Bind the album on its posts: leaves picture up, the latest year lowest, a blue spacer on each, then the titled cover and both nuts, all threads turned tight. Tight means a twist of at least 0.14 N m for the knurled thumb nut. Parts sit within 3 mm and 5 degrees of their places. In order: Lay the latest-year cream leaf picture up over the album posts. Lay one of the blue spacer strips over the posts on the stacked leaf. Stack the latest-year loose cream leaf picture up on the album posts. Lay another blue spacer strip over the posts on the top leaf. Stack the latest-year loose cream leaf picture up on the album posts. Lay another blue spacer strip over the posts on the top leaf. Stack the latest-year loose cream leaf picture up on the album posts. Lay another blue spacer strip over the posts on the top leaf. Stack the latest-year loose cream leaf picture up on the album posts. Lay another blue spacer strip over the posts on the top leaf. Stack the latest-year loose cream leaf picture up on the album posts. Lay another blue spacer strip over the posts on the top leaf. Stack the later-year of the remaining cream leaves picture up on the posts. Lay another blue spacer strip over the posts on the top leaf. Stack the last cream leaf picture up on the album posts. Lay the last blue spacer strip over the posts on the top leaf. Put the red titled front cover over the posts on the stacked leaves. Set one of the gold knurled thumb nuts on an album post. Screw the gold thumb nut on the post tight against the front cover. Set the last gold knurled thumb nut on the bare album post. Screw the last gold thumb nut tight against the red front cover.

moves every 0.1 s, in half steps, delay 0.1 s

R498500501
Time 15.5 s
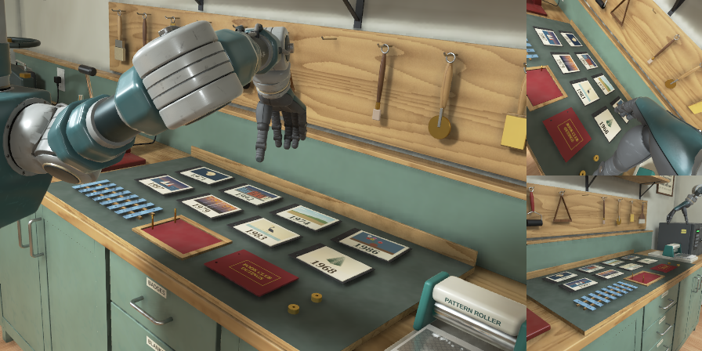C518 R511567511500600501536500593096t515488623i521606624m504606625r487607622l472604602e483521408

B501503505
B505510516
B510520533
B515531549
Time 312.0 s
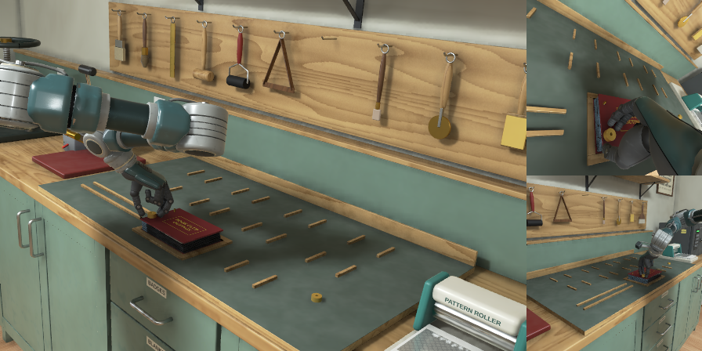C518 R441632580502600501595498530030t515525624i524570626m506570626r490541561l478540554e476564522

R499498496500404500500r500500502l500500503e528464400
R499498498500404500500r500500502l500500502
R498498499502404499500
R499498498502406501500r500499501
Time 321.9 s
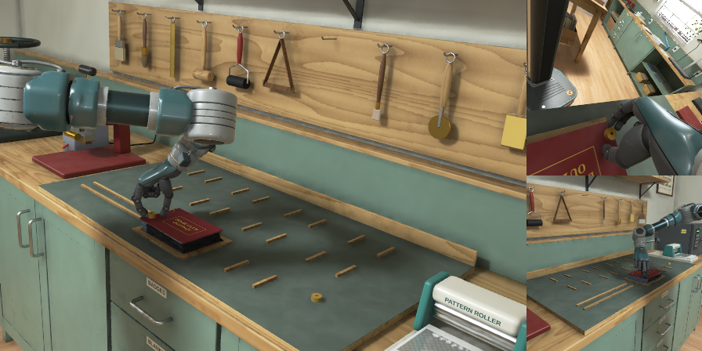C518 R442632581498600501400498494031t515524624i524570625m506570625r490540566l478539559e480555512

R496498501499404498500
R498500499499410498500e472500570
R498500499499432498500
R498498499498458499500
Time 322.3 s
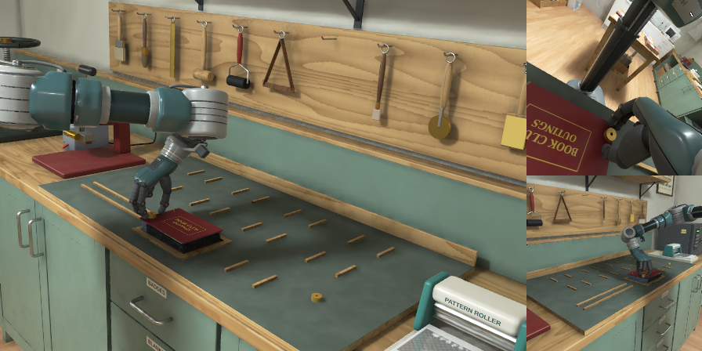C518 R441632581498600500425498434031t515524624i524570625m506570625r490540566l478539559e475557527

hold
R499500498500494500500
hold
hold
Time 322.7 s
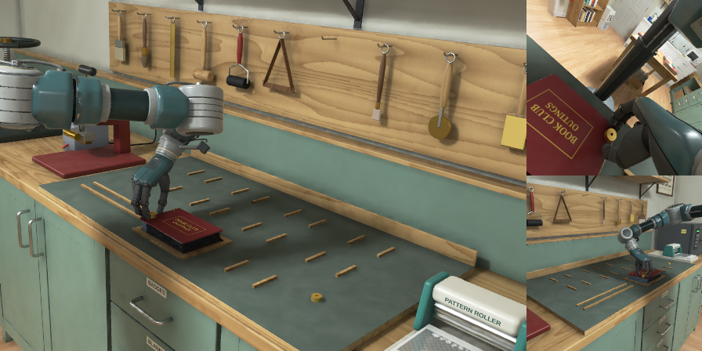C518 R441632581499600499439498421031t515524624i524570625m506570625r490540566l478539559e473556531

R498500499499504498500t500504500i500497500m500497500
R498500499499508498500t500509500i500491500m500492500
R498500499500514500500t500502500i500499500m500499500
R498500499502520499500t500506498i499497499m500497499r500500499l500500499
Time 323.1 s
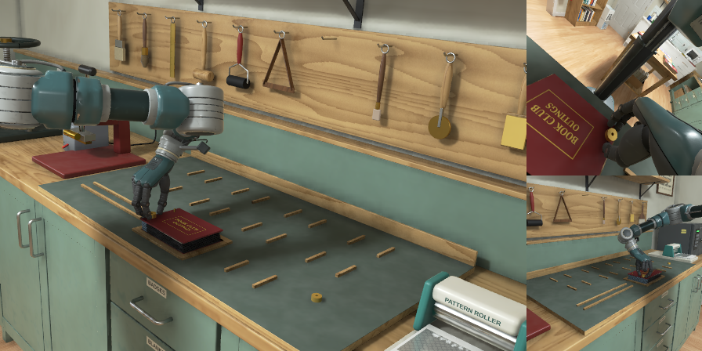C518 R442632581499600498437498422023t515528625i524566625m506566625r490540566l478539559e473556531

R498500499502528499500t501510497i499496498m500496498r500500497l501500497
R498498499500540500500t501514496i499492498m500493498
R499498498500570500500r500500497l501501497e520496453
R499500498502596499500r500500497
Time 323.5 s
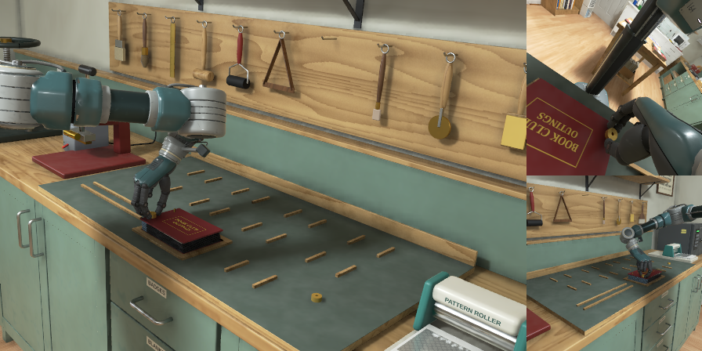C518 R442632581499600499423498436015t515534623i524563625m506564624r490540563l479539557e475557527

R499498496504610499500r500500497l500500498
R499498496502614501500m499494498r500500497l500500498
R499498496502614501500r500500497l500501498e520484396
R499498496502610501500
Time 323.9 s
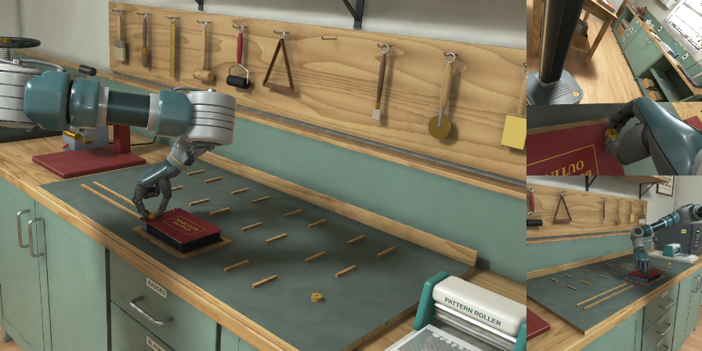C518 R442632581498600500401498513014t515534623i524563625m506564625r490540560l479540554e481555505

R498498499502598499500r500501498l500501498
R498498499502584499500
R497498497502574499500
R495496497502566501500t502510497r499501499l500501499
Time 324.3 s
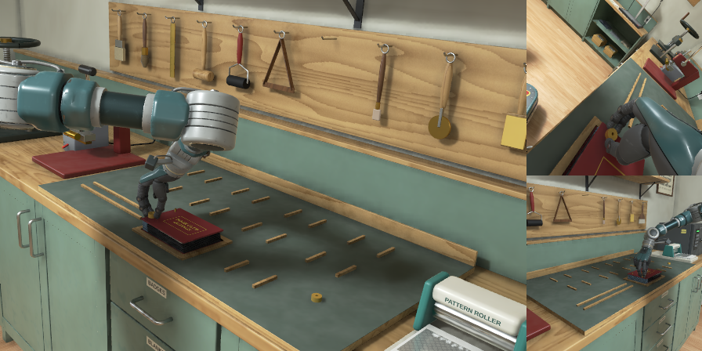C518 R442632580499600501425499566014t515534623i524563625m506564625r490541557l478541552e482553494

R495496497501562502500
R495496497500558500500
R494498495500556500500t502508498i499495499r500502499
R495496497500560500500t502506498i499496499m500496498
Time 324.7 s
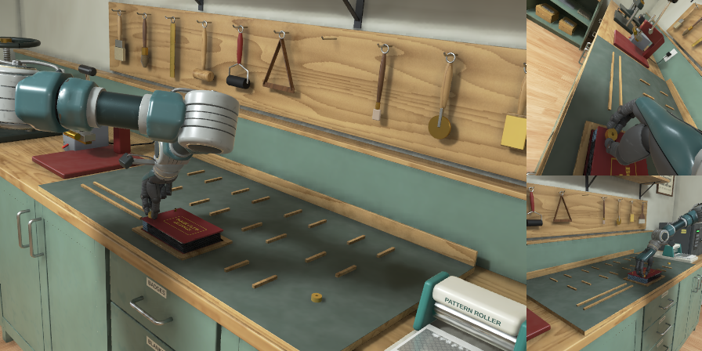C518 R442633580499600502460498592014t515534623i524563625m506564625r490542556l478542551e482552488

R495496497500564500500
R496496499502566499500
R496498501502574499500
R496498501500592500500e500518558
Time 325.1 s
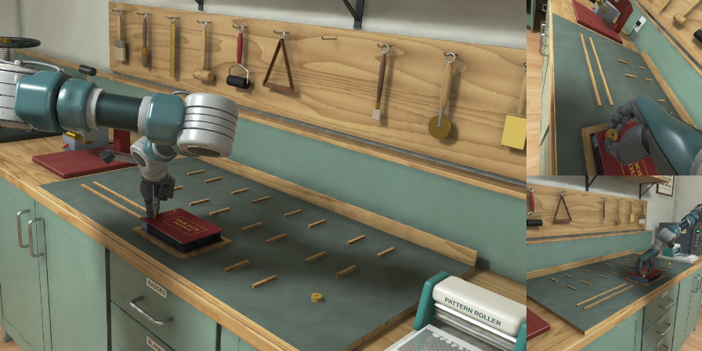C518 R442633579500600502508498600014t516534623i523563625m506564625r490543556l478542551e482555490

R496496501500608500500
R496496501502614499500t501507498m500494498
R496498501500614500500t501509498i499495499e478540612
R496498501500614500500t501510498m500493498
